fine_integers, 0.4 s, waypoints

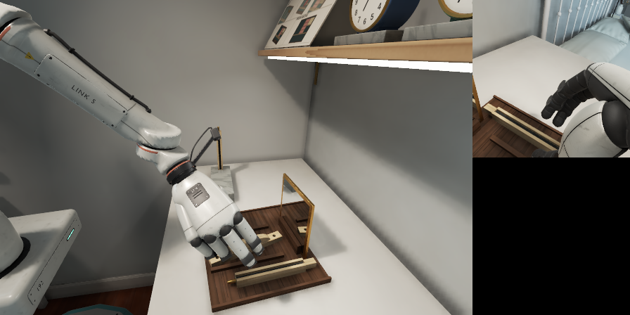R 637 -112 908, 43 4 -90, 20 -98 5, 48, tips 21 32 177, 34 101 178, 9 101 178, -14 57 94, -30 56 85. Base. Camera 539 -476 1291, 20 88 -42, 97 -23 -2
63689,-11196,90800,30362,3315,7013,4756,2114,3218,17661,3399,10118,17796,870,10090,17774,-1406,5708,9377,-3012,5579,8480,0,0,0

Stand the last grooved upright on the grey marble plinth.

62624,-13703,89089,29848,286,6944,4725,2125,3194,17664,3397,10120,17793,869,10092,17770,-1410,5709,9368,-3015,5584,8477,2,1,0
